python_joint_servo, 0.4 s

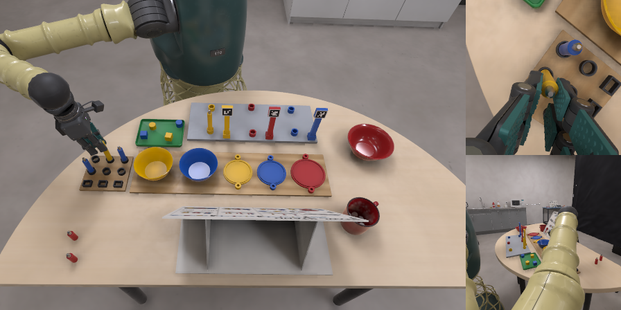R joints 145 95 50 125 -78 -100 -56, 493 -496 94, 0 14 -99, 100 -2 0, 14. Torso joints 415. Camera 1148 -331 827, -53 24 -81, 36 93 4
arm.servo_j([2.531, 1.662, 0.864, 2.178, -1.367, -1.739, -0.970])
arm.gripper.move(0.014)
torso.move(0.415)

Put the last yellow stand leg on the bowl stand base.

arm.servo_j([2.537, 1.658, 0.871, 2.177, -1.357, -1.747, -0.965])
arm.gripper.move(0.000)
